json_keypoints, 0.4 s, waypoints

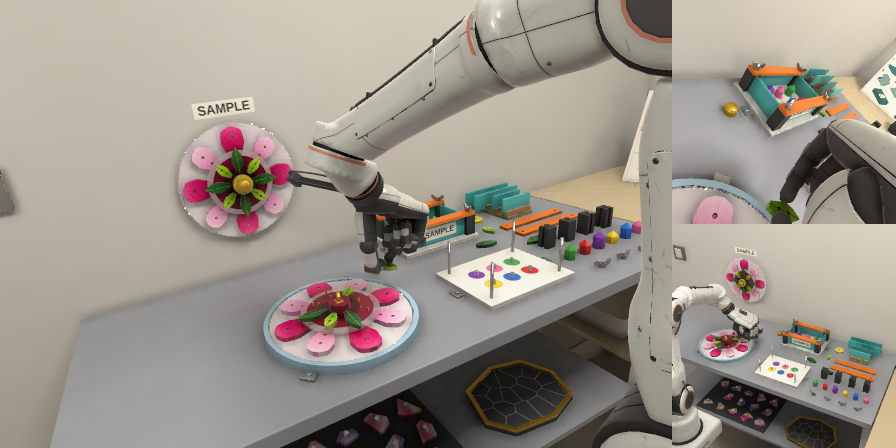R 567 -1 66, 1 -2 -100, 48 -88 2, 4, tips 24 48 155, 26 83 157, 9 64 89, -14 61 80, -31 59 72. Base. Camera -64 338 426, 88 -34 -34, -39 -91 -11
{"arm": {"points": [566.0, 1.2, 185.7, 561.3, 9.9, 65.5, 572.9, -11.3, 65.9], "thumb": [24.2, 48.1, 154.9], "index": [25.6, 82.8, 157.2], "middle": [9.3, 64.2, 89.4], "ring": [-14.2, 60.7, 79.7], "little": [-31.3, 59.3, 72.4]}, "base": [0.0, 0.0, 0.000]}

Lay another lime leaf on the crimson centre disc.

{"arm": {"points": [513.5, 73.6, 177.4, 507.5, 81.5, 57.4, 520.1, 65.9, 57.4], "thumb": [24.7, 54.4, 152.2], "index": [26.5, 77.3, 154.7], "middle": [9.2, 64.1, 89.8], "ring": [-14.4, 60.6, 79.8], "little": [-30.8, 59.1, 72.7]}, "base": [0.0, 0.1, 0.000]}
